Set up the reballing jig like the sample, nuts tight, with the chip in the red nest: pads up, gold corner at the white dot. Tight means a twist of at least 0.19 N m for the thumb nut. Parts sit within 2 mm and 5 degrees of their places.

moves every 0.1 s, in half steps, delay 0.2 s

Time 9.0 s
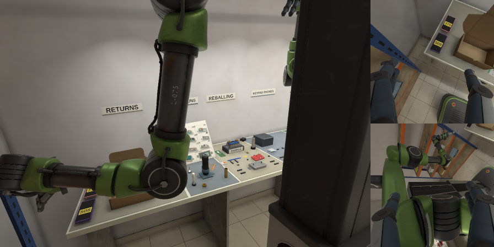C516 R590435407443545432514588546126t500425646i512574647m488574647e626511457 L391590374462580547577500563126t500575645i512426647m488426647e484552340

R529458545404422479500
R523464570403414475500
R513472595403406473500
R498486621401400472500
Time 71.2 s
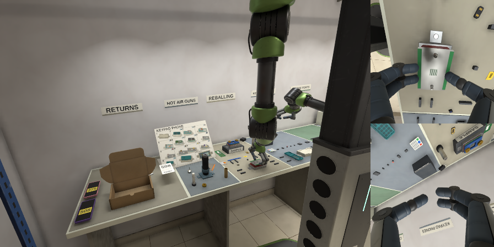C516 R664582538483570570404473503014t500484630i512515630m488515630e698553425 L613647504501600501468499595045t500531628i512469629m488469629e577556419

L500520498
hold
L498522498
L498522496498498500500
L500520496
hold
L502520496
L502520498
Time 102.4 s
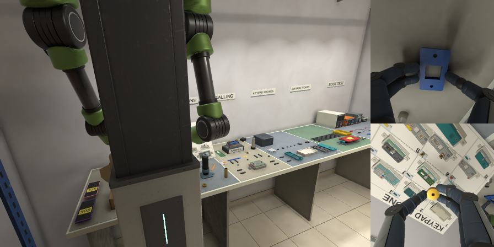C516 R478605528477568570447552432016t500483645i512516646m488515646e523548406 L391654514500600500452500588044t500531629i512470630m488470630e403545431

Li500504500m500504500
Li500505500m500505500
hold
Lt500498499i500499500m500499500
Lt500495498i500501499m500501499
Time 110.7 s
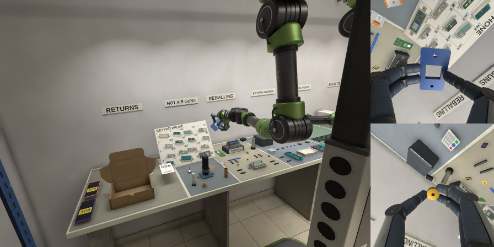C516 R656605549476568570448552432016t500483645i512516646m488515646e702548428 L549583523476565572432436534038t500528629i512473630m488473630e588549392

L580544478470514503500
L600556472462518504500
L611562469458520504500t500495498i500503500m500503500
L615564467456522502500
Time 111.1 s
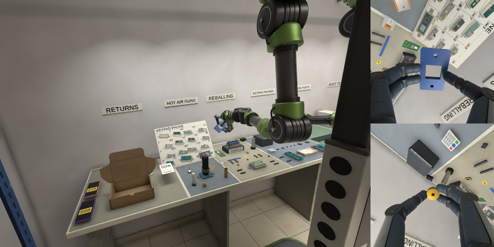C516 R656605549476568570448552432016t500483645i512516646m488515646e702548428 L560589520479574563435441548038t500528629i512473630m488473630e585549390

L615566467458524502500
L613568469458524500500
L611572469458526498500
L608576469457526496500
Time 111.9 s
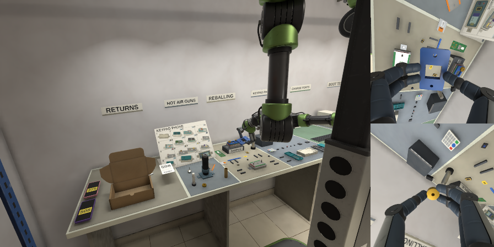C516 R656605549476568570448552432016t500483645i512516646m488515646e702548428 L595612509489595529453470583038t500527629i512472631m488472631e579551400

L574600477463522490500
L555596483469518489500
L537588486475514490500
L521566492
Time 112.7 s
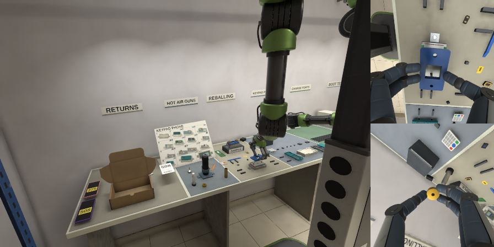C516 R656605549476568570448552432016t500483645i512516646m488515646e702548428 L613640504499600499468500595038t500527629i512472631m488472631e584552415

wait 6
L498500498
L498502498
L498504498
L498506498498500498500
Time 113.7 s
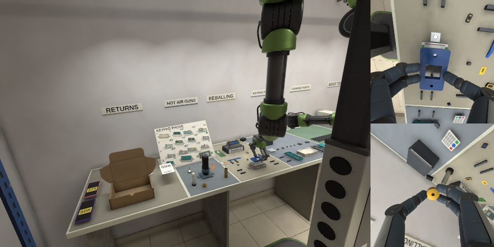C516 R656605549476568570448552432016t500483645i512516646m488515646e702548428 L613640504499600500468500595038t500527629i512472631m488472631e584552415

L498508498
L498508498
L498508498
L500508498
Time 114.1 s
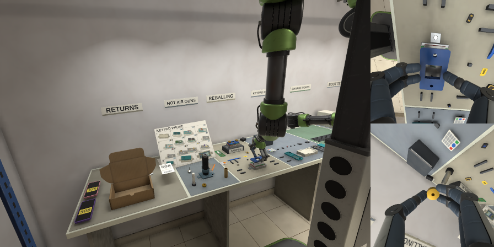C516 R656605549476568570448552432016t500483645i512516646m488515646e702548428 L612642504500600499468501595038t500527629i512472631m488472631e585552415

L500510498
L500510498t500497499i500504498m500504498
L500508498
L500506498
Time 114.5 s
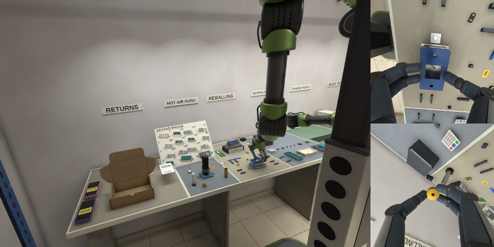C516 R656605549476568570448552432016t500483645i512516646m488515646e702548428 L612643504500600499468501595038t500527629i512472631m488472631e585552416

hold
hold
hold
L500500498502500502500
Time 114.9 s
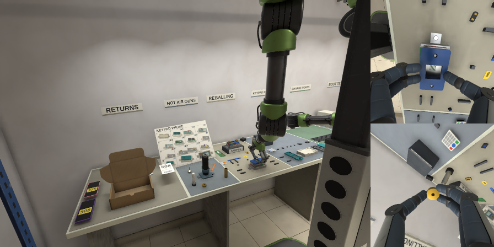C516 R656605549476568570448552432016t500483645i512516646m488515646e702548428 L612644504500600499468501595038t500528629i512473631m488473630e585552416

L500502498504500502500
L500504498
L500504498
L500504498
hold
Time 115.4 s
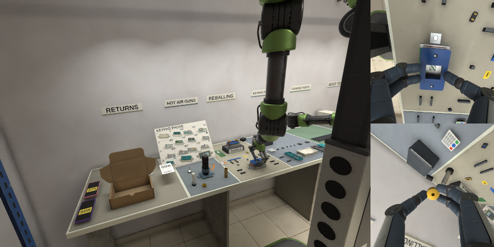C516 R656605549476568570448552432016t500483645i512516646m488515646e702548428 L612645504499600500468500595038t500528629i512473631m488473630e585552416

L500502498
hold
L500502498
L500504498
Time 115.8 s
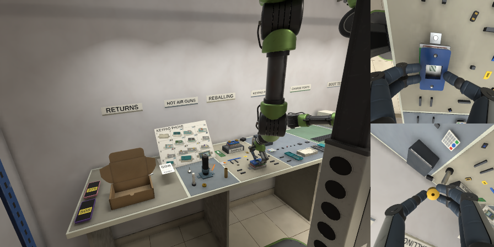C516 R656605549476568570448552432016t500483645i512516646m488515646e702548428 L612645504499600500468499595038t500528629i512473630m488473630e585552416

hold
hold
L500500498
hold
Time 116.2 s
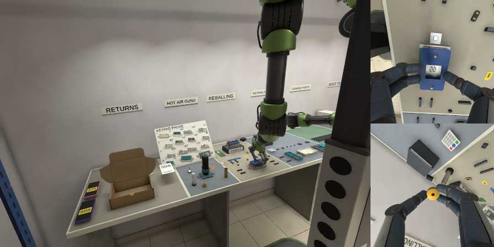C516 R656605549476568570448552432016t500483645i512516646m488515646e702548428 L612646503499600500468499595038t500528629i512473630m488473630e585552416

L500502498
L500504498
L500506498
L500506498
L500506498
hold
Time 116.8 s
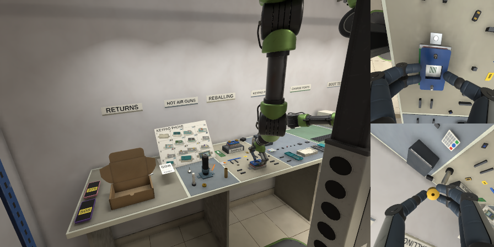C516 R656605549476568570448552432016t500483645i512516646m488515646e702548428 L612647503499600500468499595038t500528629i512473630m488473630e585552417

L500504498
hold
hold
hold
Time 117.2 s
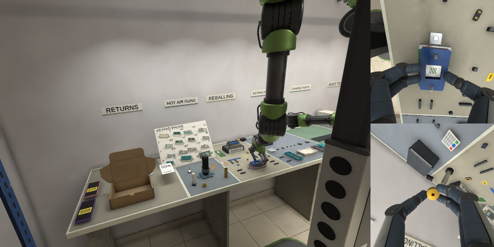C516 R656605549476568570448552432016t500483645i512516646m488515646e702548428 L612648503499600501468499595038t500528629i512473631m488473630e586552417

Lt500498500i500502500m500502500
Lt500501500i500501500m500501500
Lt500502500i500498500m500498500
Lt500503500i500497500m500497500
Lt500503500i500496500m500496500
hold
Lt500503501
Lt500503501
hold
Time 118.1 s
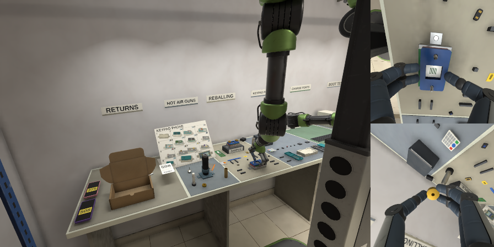C516 R656605549476568570448552432016t500483645i512516646m488515646e702548428 L612648503499600500468499595045t500531628i512469630m488469630e586552417

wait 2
L502496498
L500490498
L500476498t500499500
L496460496
L487440495
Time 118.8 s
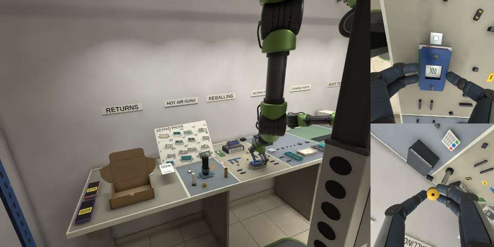C516 R656605549476568570448552432016t500483645i512516646m488515646e702548428 L612647503499600500468499595047t500533629i512469630m488469630e585552417

L477430490
L475436490500500498500
L477450488
L485470493
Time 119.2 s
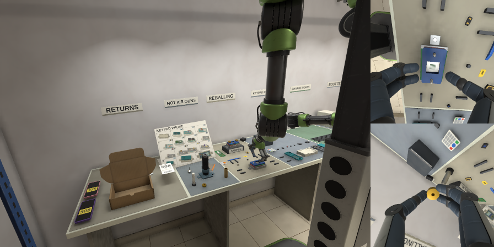C516 R656605549476568570448552432016t500483645i512516646m488515646e702548428 L610638503499600501468499595046t500532629i512469630m488469630e583552411

hold
hold
hold
hold
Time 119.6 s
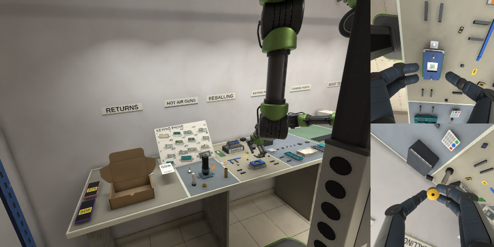C516 R656605549476568570448552432016t500483645i512516646m488515646e702548428 L607633502500600500468500595046t500532629i512469630m488469630e582552409

Lt500502503i500498502m500498502
Lt500512511i500489510m500489510
Lt500527516i500473516m500473516
Lt500536514i500468515m500468515
Lt500530507i500472508m500472508
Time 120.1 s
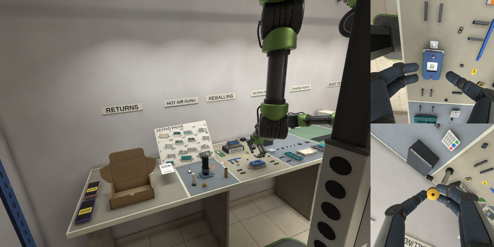C516 R656605549476568570448552432016t500483645i512516646m488515646e702548428 L607633502500600500468500595059t500538636i512463636m488463636e582552409

Li500485502m500485502
Lt500508499i500490499m500490499
hold
hold
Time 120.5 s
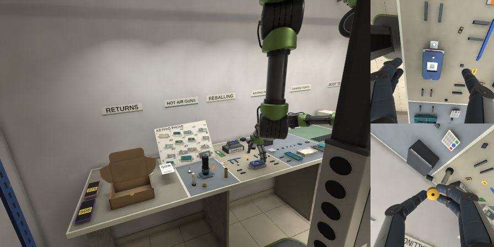C516 R656605549476568570448552432016t500483645i512516646m488515646e702548428 L608633502500600500468500595125t500573646i512431648m488431648e582552409

L496496498502496500500t500491500i500508500m500509500
L492492499504488500500t500488500i500512500m500512500
Ri500493498m500492498 L486486501508478497500t500488500m500511500
L480480502510468497500t500489499i500510499m500510499
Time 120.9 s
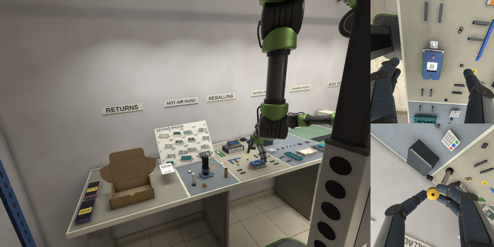C516 R656605549476568570448552432016t500483645i512516646m488515646e702548428 L607633502500600501466499594117t500568646i512434648m488434647e582552408

L476476502514460495500t500489500i500510500m500510500
L474472503514454495500t500489500i500511500m500511500
L472474505516454494500t500488500i500511500m500511500
L473472507515454492500t500488500i500511500m500511500
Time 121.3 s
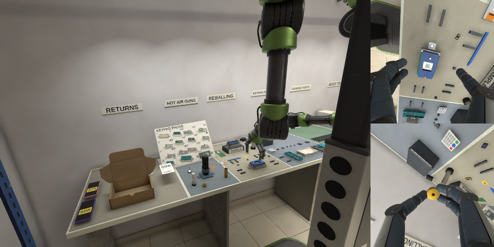C516 R656605549476568570448552432016t500483645i512516646m488516647e702548428 L604629503502600507448495585092t500554646i512446647m488446647e581552406

L471474507515454492500t500488500i500511500m500511500
L471474507515452492500t500488500i500511500m500512500
L470476505515452492500t500488500i500512500m500512500
L470476505515454490500t500488500i500512500m500512500
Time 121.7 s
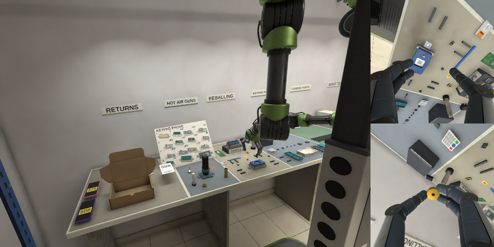C516 R656605549476568570448552432016t500483645i512516646m488516647e702548428 L599625504503599517427491568065t500541646i512458647m488459647e581551404

L471476507515454490500t500489500i500512500m500512500
L471478507515454488500t500495500i500505500m500506500
L469478509515454488500t500496500i500506500m500506500
L469480507515454488500t500497499i500503499m500502499
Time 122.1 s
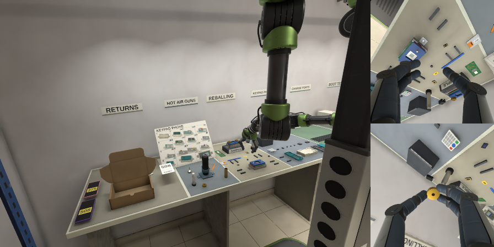C516 R656605549476568570448552432016t500483645i512516646m488516647e702548428 L594621506503596526411491545040t500528646i512471647m488472647e581551403

L467482509515454488500t500493499i500505499m500505499
L467484509515454488500t500499500i500502500m500501500
L467484509515454486500
L467484509515454486500
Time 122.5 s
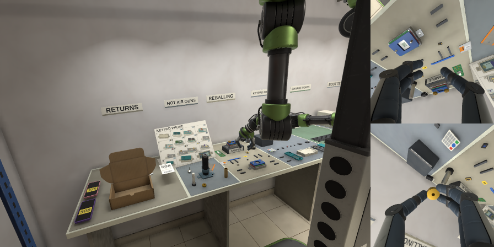C516 R656605549476568570448552432016t500483645i512516646m488516647e702548428 L588618508502593536401496516032t500524645i512475646m488475646e581551403

L465484510515456486500
L463486510515456486500t500501500
L461488508515456484500
L461490508515456484500
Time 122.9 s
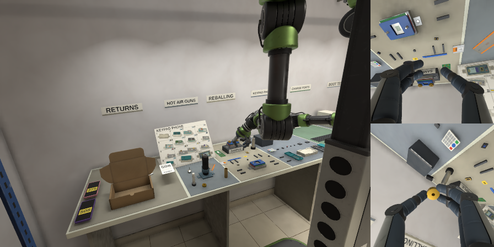C516 R656605549476568570448552432016t500483645i512516646m488516647e702548428 L583616510500590543400502494034t500526646i512475647m488475647e582551404

L459490508515456484500
R500500496 L459490508515454484500
R491502489498498496500 L456490506514454483500
R482508476495494492500 L454490505516456482500
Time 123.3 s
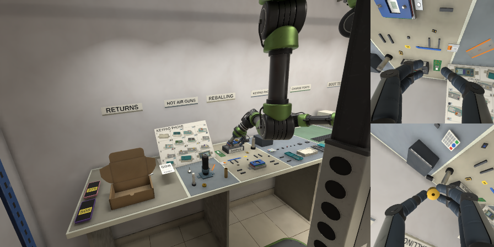C516 R656605549476568570448552432016t500483645i512516646m488516647e702548428 L576614512496587550406513470035t500526646i512475647m488475647e583552405

R463516455490486485500 L452490503514456483500
R448522437486480477500 L452490503514456483500
R436526424481474474500 L452490501514456483500
R432526420479470472500 L452490499514456483500
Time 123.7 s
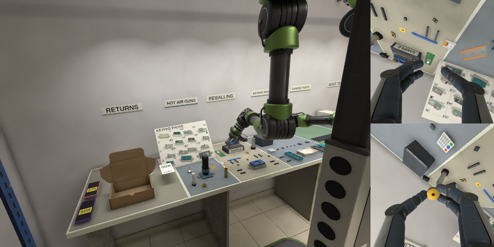C516 R652607544477572565456552427016t500483645i512516646m488516647e705548429 L568612513491583555418526449035t500526646i512475647m488475647e584552405

R434528422477468472500 L449490497514456481500
R437526428475468472500 L447490495512456481500
R441526431473468474500 L447490491512456481500
R443526435474466476500 L447490489512456481500
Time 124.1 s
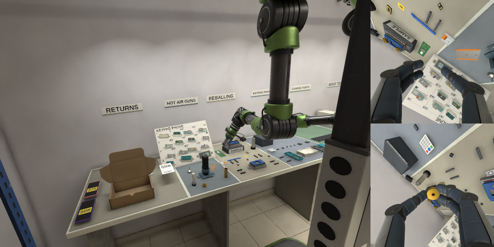C516 R641612531480583552478548415016t500483645i512516646m488516647e710548433 L560611513486580559437539433035t500526646i512475647m488475647e585552406

R446528439474466476500 L446490487512456481500
R450530443474466476500 L446490485512456481500
R453532446474466478500t500508497i500492497m500490496 L446488481512456481500
R455534450472466481500 L448488479512456481500
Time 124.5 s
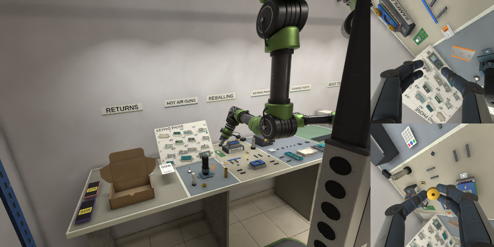C516 R632617520484592535500536407016t500483645i512516646m488516647e709549437 L551609511480577560460549423035t500526646i512475647m488475647e586552407

R459536454472464481500 L447488477510456481500
R462538458472464481500 L449488475510456479500
R468542463472466481500 L449488473510456479500
R471544469470468483500 L451488469510456479500
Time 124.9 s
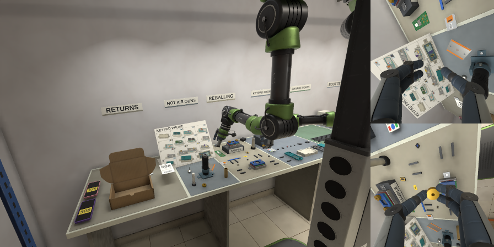C516 R625624512490598518523520405016t500483645i512516646m488515646e705550441 L542608508474576559486557419035t500526646i512475647m488475647e587552408

R480548476472470485500 L452488467508456479500
R484548483477476488500 L454490466508456479500
R491542491483484492500 L456490464508456479500
R495532494 L458490464508456479500
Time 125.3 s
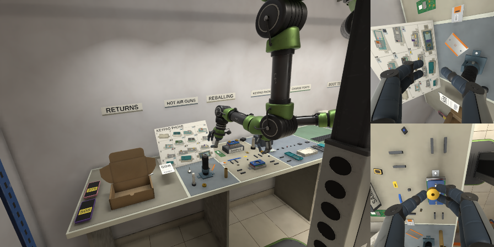C516 R620632508498600501540502408016t500483645i512516646m488515646e698552445 L533606503469577556514561422035t500526646i512475647m488475647e588552409

R500518496496496498500 L460490462508456479500
L462492460508456479500
L464492457508456479500
L466494457506456479500
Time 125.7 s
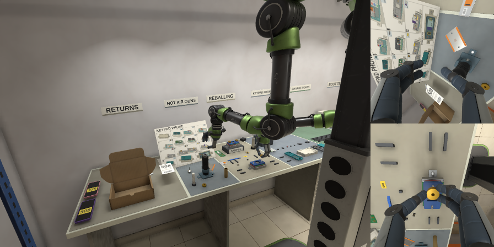C516 R620636507500600497543497410016t500483645i512516646m488515646e695552447 L526605497465579551540562432035t500526646i512475647m488475647e588552410

L468496457506456477500
L470498459506456477500
L474500456506456477500
L476502456504456478500
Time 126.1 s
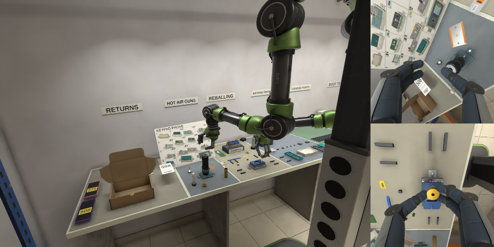C516 R620636507500600497543497410016t500483645i512516646m488515646e695552447 L520604490463582545563557447035t500526646i512475647m488475647e588552411

L480504456504454478500
L480506456504454478500
L484508457504456478500
L484510459504456478500
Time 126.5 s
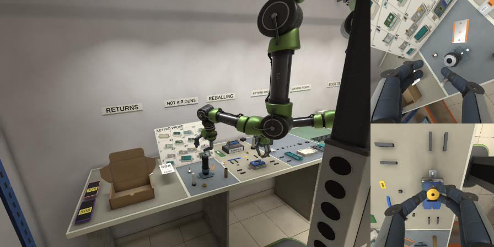C516 R620636507500600497543497410016t500483645i512516646m488515646e695552447 L516605483464585537581549467035t500526646i512475647m488475647e588552412

L486512459502456478500
L488514461502456478500
L492516461500456478500
L494520462500456478500
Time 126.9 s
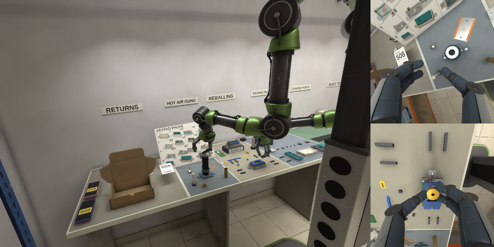C516 R620636507500600497543497410016t500483645i512516646m488515646e695552447 L514607477467590529592538490035t500526646i512475647m488475647e587552413

L494522462500456476500
L496526464500456476500
L499528466498456476500
L501532468496456478500
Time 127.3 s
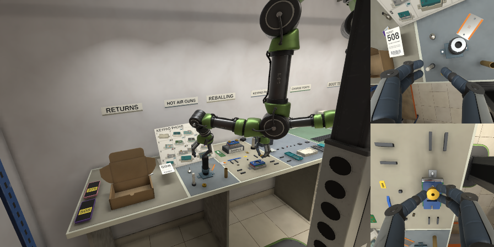C516 R620636507500600497543497410016t500483645i512516646m488515646e695552447 L513611470473594522596525514035t500526646i512475647m488475647e586552414

L503536470496456478500
L503540472496458476500
L505544473494458477500
L508546475494458477500
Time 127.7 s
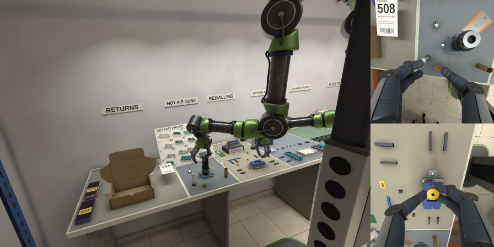C516 R620636507500600497543497410016t500483645i512516646m488515646e695552447 L513617465481597513592513537035t500526646i512475647m488475647e585552415

L512554477492456479500
L514558481490458479500
L517564484490462481500
L517562486490466483500
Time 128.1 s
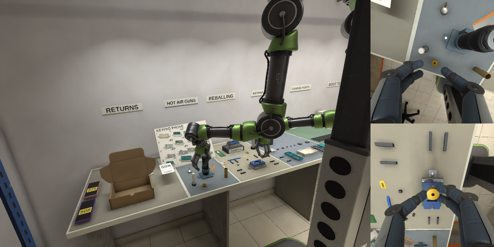C516 R620636507500600497543497410016t500483645i512516646m488515646e695552447 L514626462491599506581504558035t500526646i512475647m488475647e583552416

L513552491493476487500
L509538493495486492500
L506522497
hold
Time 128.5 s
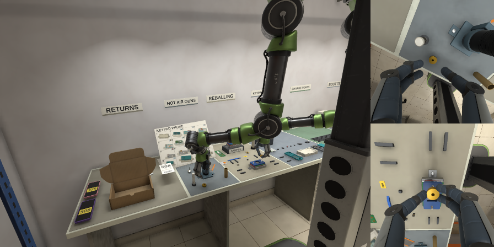C516 R620636507500600497543497410016t500483645i512516646m488515646e695552447 L516635460500600500572500570035t500526646i512475647m488475647e580552417

hold
hold
R502504498
R500508498
R500516498 L502498498
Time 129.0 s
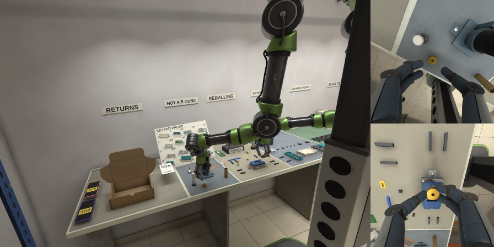C516 R620636507500600497543497410016t500483645i512516646m488515646e695552447 L517637460500600500571500570035t500526646i512475647m488475647e580552417

R500520496
R500520496
R500516498
R502512498502500500500
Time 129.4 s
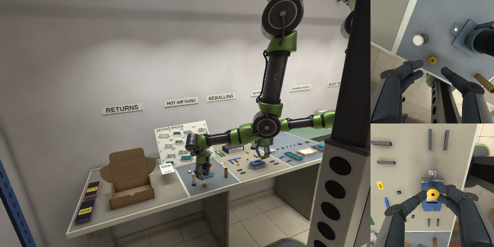C516 R620639507500600497543497410016t500483645i512516646m488515646e694552447 L517637460500600500571500570035t500526646i512475647m488475647e580552417

R502510498
R504512498
R504512496504500500500
R504510498
